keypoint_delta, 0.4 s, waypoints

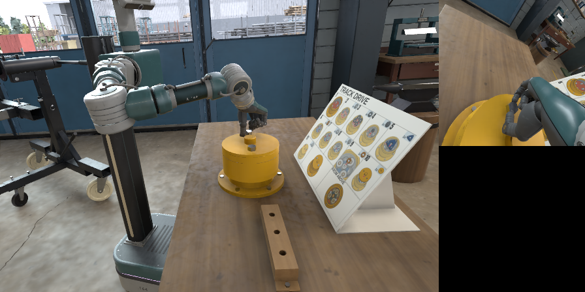R 78 317 803, 0 100 1, 54 -1 84, 10, tips 17 29 107, 17 65 108, 6 44 74, -10 40 66, -21 39 59. Base. Camera 453, -2 40 92, 100 6 0

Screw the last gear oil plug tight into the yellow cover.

R500502499499499512498500486t502521488i505479486m500500497r500500497l500500497 B500500500
